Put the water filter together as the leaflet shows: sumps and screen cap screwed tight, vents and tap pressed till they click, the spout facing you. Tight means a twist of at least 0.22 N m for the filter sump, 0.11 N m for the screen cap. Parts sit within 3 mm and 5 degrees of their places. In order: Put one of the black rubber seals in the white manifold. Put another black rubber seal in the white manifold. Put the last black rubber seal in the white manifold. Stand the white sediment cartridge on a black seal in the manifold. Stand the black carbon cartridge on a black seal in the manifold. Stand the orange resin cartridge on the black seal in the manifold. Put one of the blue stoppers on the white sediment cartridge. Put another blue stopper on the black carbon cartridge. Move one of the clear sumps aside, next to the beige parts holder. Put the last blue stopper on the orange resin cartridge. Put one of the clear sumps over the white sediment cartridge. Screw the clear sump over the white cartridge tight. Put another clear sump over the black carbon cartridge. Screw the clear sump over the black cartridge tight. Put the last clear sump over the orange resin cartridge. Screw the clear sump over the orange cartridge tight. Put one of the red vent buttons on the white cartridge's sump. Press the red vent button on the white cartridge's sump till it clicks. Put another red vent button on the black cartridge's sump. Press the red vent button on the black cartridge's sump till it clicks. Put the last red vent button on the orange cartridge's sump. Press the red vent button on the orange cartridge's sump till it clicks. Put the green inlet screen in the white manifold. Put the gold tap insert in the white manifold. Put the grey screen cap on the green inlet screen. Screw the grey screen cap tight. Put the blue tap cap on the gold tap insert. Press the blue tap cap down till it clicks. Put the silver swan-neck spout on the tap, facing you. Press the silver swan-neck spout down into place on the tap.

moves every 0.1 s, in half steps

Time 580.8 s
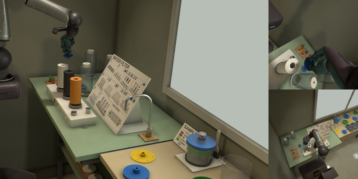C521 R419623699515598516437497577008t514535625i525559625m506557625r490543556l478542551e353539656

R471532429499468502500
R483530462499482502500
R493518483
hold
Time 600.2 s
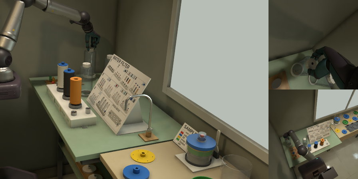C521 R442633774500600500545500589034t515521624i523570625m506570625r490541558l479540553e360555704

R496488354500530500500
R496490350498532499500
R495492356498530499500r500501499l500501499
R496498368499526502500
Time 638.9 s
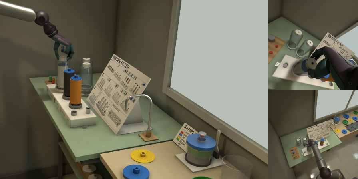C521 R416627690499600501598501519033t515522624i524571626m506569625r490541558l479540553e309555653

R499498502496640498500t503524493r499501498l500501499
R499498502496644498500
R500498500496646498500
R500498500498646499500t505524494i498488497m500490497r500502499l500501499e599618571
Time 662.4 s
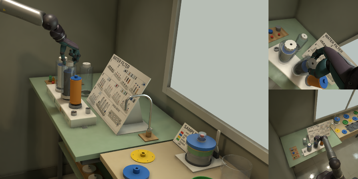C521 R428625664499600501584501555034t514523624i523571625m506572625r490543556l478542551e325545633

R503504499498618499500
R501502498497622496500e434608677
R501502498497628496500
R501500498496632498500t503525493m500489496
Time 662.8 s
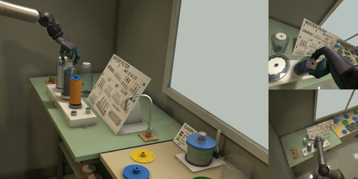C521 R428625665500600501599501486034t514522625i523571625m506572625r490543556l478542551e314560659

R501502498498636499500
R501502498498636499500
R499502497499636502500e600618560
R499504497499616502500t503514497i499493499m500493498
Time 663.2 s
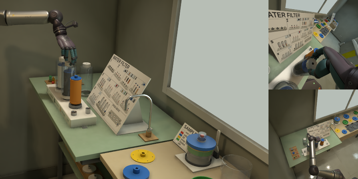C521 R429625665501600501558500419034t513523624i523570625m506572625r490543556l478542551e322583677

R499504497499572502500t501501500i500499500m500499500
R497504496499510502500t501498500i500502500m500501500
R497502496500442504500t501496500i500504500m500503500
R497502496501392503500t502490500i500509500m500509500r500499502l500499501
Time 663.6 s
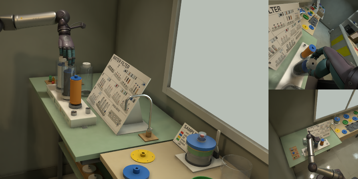C521 R429625665501600500543500410039t513520624i523573625m506574625r490543556l478542551e327587679

R497500496499364502500t502484500i500516500m500517500r500498504l500499504e405394449
R497500496498356499500t501488500i500512500m500511500r500496505l500499503
R499502497499356497500t501494500r500498506l501499505
R500504496501360498500r500500504
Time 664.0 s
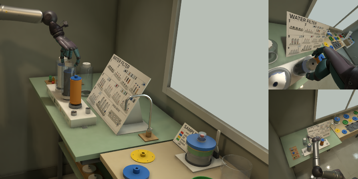C521 R429625665499600500595501470067t514506625i523587625m506588625r490540561l478540555e314566665

R497502496501366498500r500501503l500500503
R497498496501372498500t500501500r500500502l500500502e565402324
R498492499502378496500r500500502l500500502
R498492499502382496500r500500502
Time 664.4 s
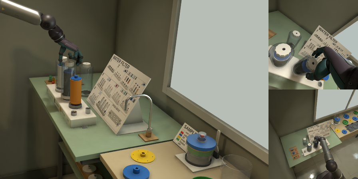C521 R429626664498600499593502537067t515506625i523588625m506588625r490540564l478540558e324546636

R498490499504378497500e584496442
R498492499504368497500l501499501e599518474
R500494500504358500500e615536494
R501496498504354500500
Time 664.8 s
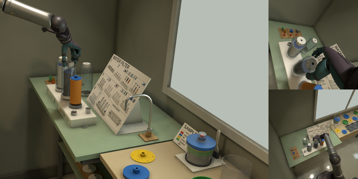C521 R429626665500600498533502594067t515506625i523588625m506588625r490540566l479539560e339548629

R500498496504354502500t500511500i500488500m500488500
R498498495504354502500e625578510
R498498495503380504500t500510500i500488500m500488500
R498498495503428504500t500510500i500488500m500488500
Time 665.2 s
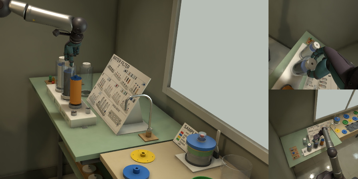C521 R429625665501600499459501591047t515515625i523577625m506577625r490540566l479539560e359559631

R498498495501496503500t500510500i500495500m500495500
R497498496502564501500t500501500i500498500m500495500
R497500496500612500500t501504499i500496499m500497499e415440490
R497500496502636501500t503514496i499491498m500492497r500500497l500500498
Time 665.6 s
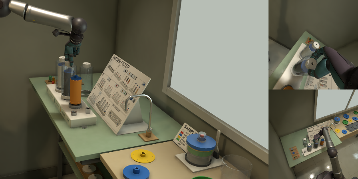C521 R429626665500600499471501596037t513519625i524571626m506571626r490540566l479539560e355556629

R499500497500642500500t504525494i498487497m500489496
R497498496500644500500t505526493i498487497m500489496r500500497l501500497e377448498
R496498498501640498500t505527493i498486497m499487496r500500497l501501497
R496498498501630498500r500500497
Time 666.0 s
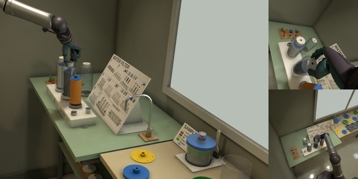C521 R429626664499600499553501585034t513521624i524570625m506570625r490540562l479539556e335546629

R496500498501620498500r500500497l500500498e413496543
R498500499501614498500t506526493r500500497l500500498
R497500501498614499500e423548625
R497500501498620499500t505524493m500488496r500501497l500501498
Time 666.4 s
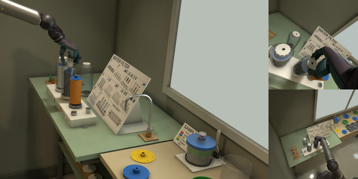C521 R429626664499600501595501530034t514521624i524570626m505569625r490540559l479540554e321548640

R498498504496630498500
R498498504496638498500t504523494m500490497l500501498e473660684
R498498504496642498500i499487496r499501499
R500498504498644499500l500501499
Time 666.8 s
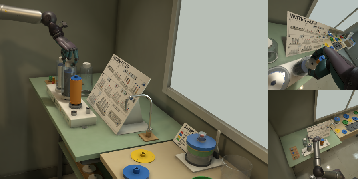C521 R429626664499600501593501462034t514520624i523570626m505569625r490541557l479541552e315571669

R501498503498646499500i499488497r500501499
R501500503498624499500t504513498i499493499m500494498
R501498503497578501500t501501500i499500500m500499500r500499500
R501498503499512502500t501498500i500502500m500501500l500499500e515518506
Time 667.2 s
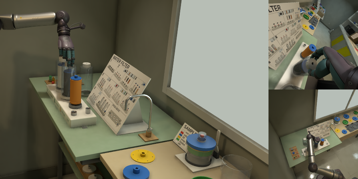C521 R429626664501600500537500407035t512520624i524570626m505570626r490542556l478541551e329588678

R500498500501442503500t502496500i500504500m500503500
R498498499502390501500t502492500i500510500m500509499r500500502l500500501
R496498498500364500500t502486500i500516500m501518499r500500505l500500503
R497500496498356499500t501490500m501515499r500499505l501499503
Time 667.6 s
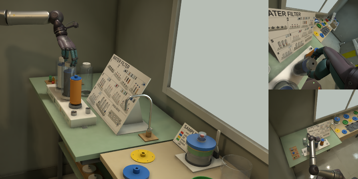C521 R429626665499600501574501433055t514511624i524581626m505581625r490541559l478541552e318578674

R497502496498356499500i500506500m501507500l501498505
R499502497499360497500t501499500r500500502l501499504e510348332
R498502499501368498500r500500502l500500504
R498498499502376496500m500499500r500500502l500500502e561406331
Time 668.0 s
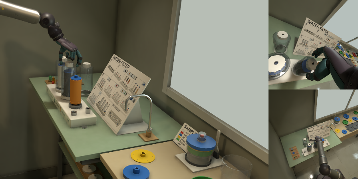C521 R429627664498600500600502500067t515506624i524587626m506588625r490540562l479539557e318552649

R498492499502380496500r500500502l500500502
R497490501502382496500r500500502
R498490499504378497500i500500499r500500502e583496439
R500492500503370499500e597516473
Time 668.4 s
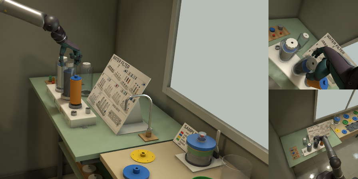C521 R429626664499600499569502572067t515506624i524587626m506588625r490540565l478539560e330545629

R500496500504360500500e614536493
R500496500504354500500
R499498497504354500500t500511500i500488500m500489500
R500498496504354502500t500512500i500487500m500488500
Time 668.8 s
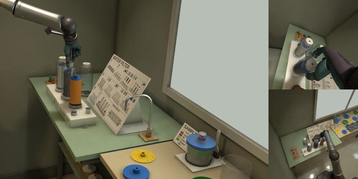C521 R429626665500600499503501600066t515506624i524587625m506587625r490540566l478539560e350552629

R498498495503376504500t500512500i500487500m500488500e605574513
R498500495503422504500t500510500i500489500m500488500
Rt500509500i500496500m500495500
R497498496t500497500i500501500m500495500
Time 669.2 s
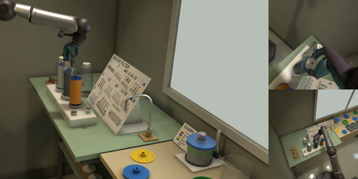C521 R429626665500600500441500581036t515520625i524572625m506571626r490540566l478539560e362561630

Rt500506498i499496499m500497498l501500499
Rt501516496i499491498m500492497r500500497l501500497
Rt501518496i499490498m500492497
Ri499490498m500491497r500500497l501500497
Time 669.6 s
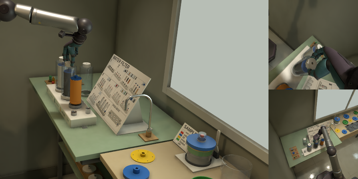C521 R429626665499600500441500580035t515521624i524571625m506570625r490540564l479539557e363561630

R499498497500522500500r500500497l500500498
R499498497498566499500l500500498
R499498497498608499500r500500497l500500498
R497498496500634500500e389430493
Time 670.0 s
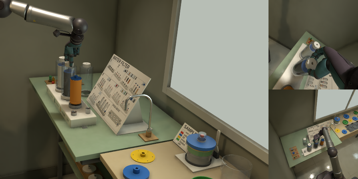C521 R429626665499600499469501595034t514521624i524571625m506569625r490540561l479539555e356556629

R497498496501642498500t502517496r500501497l500501498
R497498496501646498500t503520495i499490498m500490497l500501498
R497498496501640498500t504523495i499489498m500489497l500501498
R496498498501630498500t505525493i498488497m499488496r500501498e398478515
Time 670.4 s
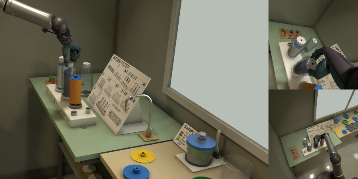C521 R429626664499600500551501586034t513521624i524570625m507570625r490541558l479540552e336546628

R498500499499618497500l500501499
R497502501498612499500i498487497r499501499
R497500501498610499500r499502499e426540615
R499500502498614499500
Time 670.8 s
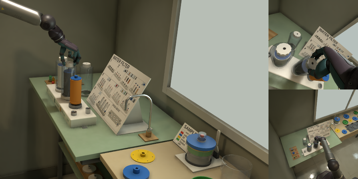C521 R429626664499600501595501532033t514522624i524570625m505569625r490542556l478541551e322547638

R499500502496626498500
R499498502496636498500
R499498502496642498500
R499498502498644499500e548658626
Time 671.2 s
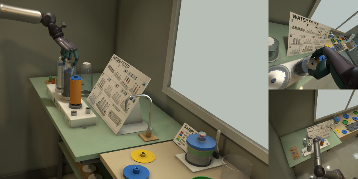C521 R429626664500600501590501456034t514521624i524570625m505569625r490543556l478542551e315568667

R499500502497646501500
R499500502497632501500t504517497i499492499m500493498
R499500502497586501500t501504500i500498500m500498500
R500500500497526501500t501498500i500501500m500501500
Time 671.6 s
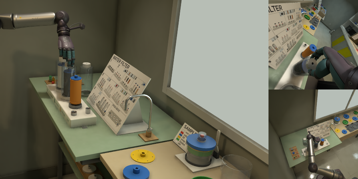C521 R429626664501600500534500406035t512521624i524570626m505570625r490543556l478542551e329587678

R500500500499454502500t502496500i500504500m500503500
R499500502499400502500t503494500i500507500m500507500r500500501l500500501e419438479
R497498501499368502500t503485500i500516500m501518500r500498504
R496498498500356500500t501488500i500513500m501517499r500499503l501498505
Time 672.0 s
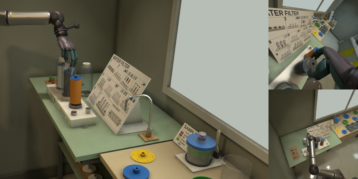C521 R429626665500600501571501429051t514513624i524579626m505579626r490542557l478542552e319578675

R497500496500354500500t501493500m501509499r500498506l500499503e462350373
R497502496500358500500l501497504
R496502498499366497500m500498500r500500504l501498503
R498498499500374496500r500500502l501499503
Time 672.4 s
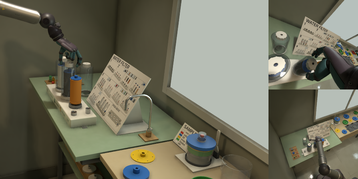C521 R429627664498600500600502496067t515506624i524587626m506588625r490540563l478539556e317553650

R498494499502380496500r500500502e569436351
R498490499502382496500r500500502
R498492499502380496500l500501501
R498492499504370497500r500500501e593512467
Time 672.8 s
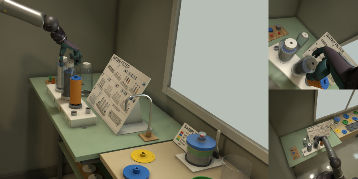C521 R429627664499600499578502563067t515506624i524587626m506587625r490540565l479539559e330545629

R500494500503362499500e610532491
R500496500504356500500
R501498498504354502500t500509500i500493500m500492500
R500498496504352502500t500513500i500489500m500488500e627576511
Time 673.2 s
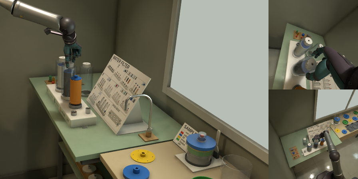C521 R429626665500600499497501600063t515507624i524586626m506585625r490540566l479539559e349551628

R498498495503368504500t500512500i500489500m500488500
R498500495501412503500t500510500i500488500m500488500
R497500496501472503500t500509500i500492500m500494500
R496498498502544501500t500508500i500494500m500495500
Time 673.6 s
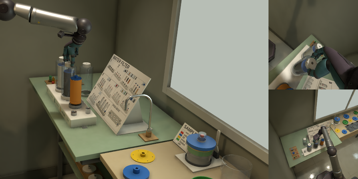C521 R429626665500600500443501582038t515520624i524573626m506571625r490540566l479539559e362561629

R497498496500598500500t500504499i499496499m500498499
R497500496500630500500t502513497i498491498m500493498r500500497l500500498e395434491
R497500496500642500500t505523493i498487496m500489496l501500497
R497500496500644500500t505525493r500500497
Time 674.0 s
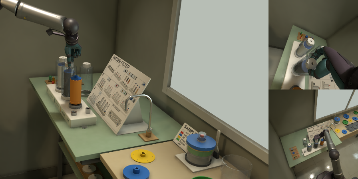C521 R429627665500600499495501600035t513521624i524571626m506570625r490540564l478539558e347551628

R496498498501642498500t506526492i498485496m499488496r500500497l501501498
R496498498501630498500t506526493i498485497r500500497l501500498e397472513
R496498500501618498500r500500497l500500498
R497500501501610498500r500500497l500500498
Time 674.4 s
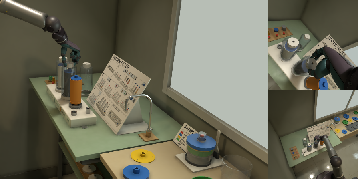C521 R429627664499600500576501565033t513522624i524571626m505569625r490540561l479540555e329545629

R497500501499610497500e426530601
R497500501498612499500t506524494r500501497l500501498
R498500504496622498500t506523494i498486497m500490497l500501498
R498498504496632498500e454640692
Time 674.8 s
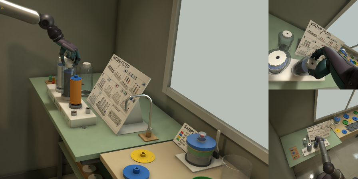C521 R429627664499600501600501503033t514521624i524571626m505568625r490541557l478541552e317552649

R498498504496640498500t506523494i498487497r500501499l500501499
R500498504498644499500t506522494m500491497
R501500503498646499500t506522495r500501499
R501500503498640499500t505517497i499490498m500493498
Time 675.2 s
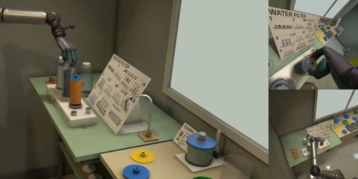C521 R428627664500600502568501427034t513521624i523571626m505569625r490542556l478542551e319578675

R501500503497602501500t502507499i500496499m500497499e592578527
R501500503497548501500t501499500i500501500m500501500r500499500
R501498503499474502500t502497500i500503500m500503500
R500498500499412502500t503495500i500505500m500504500
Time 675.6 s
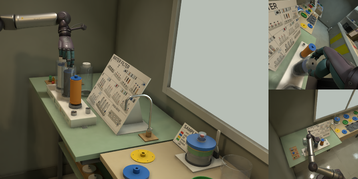C521 R429627664501600500536500407038t512519624i523572626m505571625r490541556l478542551e328586678

R498498499500374500500t502486500i500516500m501515500r500499504l500500502e405408458
R496500498500360500500t501487500m501518499l500499503
R497500496498356499500t501492500i500509499m501512499r500500507l500499503
R497502496498356499500m500503500r500500505l501498505
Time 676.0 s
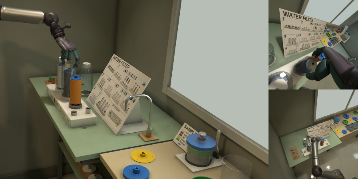C521 R429627665499600501591502459067t514506624i523587626m506589625r490540561l478541554e315567666

R499502497499364497500r500500504
R498498499502374496500l501499504e554392323
R497494501502382496500r500500502l500500502
R497492501502386496500
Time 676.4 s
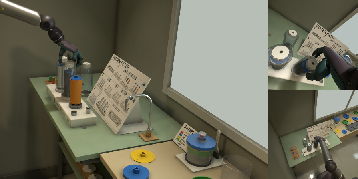C521 R429628664498600500594502535066t515506624i524587625m506588625r491540565l479539559e323547637

R498490499502388496500l500500501
R500492500504380497500m501500500e583506457
R500494500503368499500e600524484
R500496500504358500500
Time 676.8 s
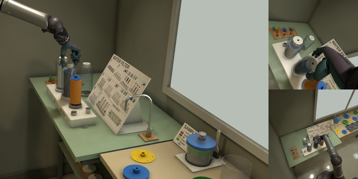C521 R428627665499600498549502587066t515506624i524587625m506588625r491540566l479539560e336546627

R501496498504354500500t500503500i500497500m500498500
R500498496504354502500t500512500i500487500m500488500
R500498496504354502500t500512500e622580515
R498500495501388503500t500511500i500488500m500488500
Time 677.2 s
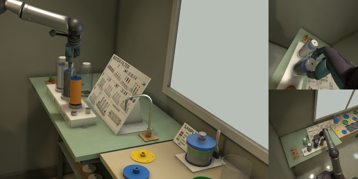C521 R429627665501600499465501594047t515515624i524577625m507578625r491540566l479539560e357556628

Rt500510500i500490500m500489500
Rt500509500i500496500m500495500
Rt500497500i500501500m500498500
Rt501506498i499496499m500496498r500500499l500500499
